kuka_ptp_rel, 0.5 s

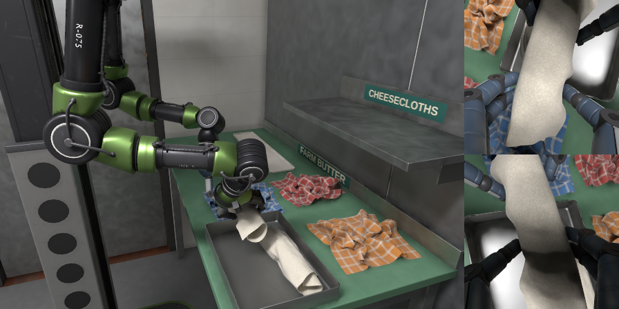R joints 13 -22 105 25 -105 -16, 336 -159 917, 42 45 -79, 91 -20 36, 50, tips 0 -31 144, 12 34 146, -12 37 147. L joints -37 -14 99 33 -81 28, 336 -67 916, 42 -46 -79, -91 -20 -37, 48, tips 0 32 145, 12 -34 147, -12 -33 147. Torso joints 818. Base. Camera 81 -845 1393, 29 88 -39, 95 -31 -1

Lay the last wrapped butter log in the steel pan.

R: GRIP(34.6)
L: GRIP(33.1)
SET_base({forward 0.0, left -21.6, turn_left -0.02})
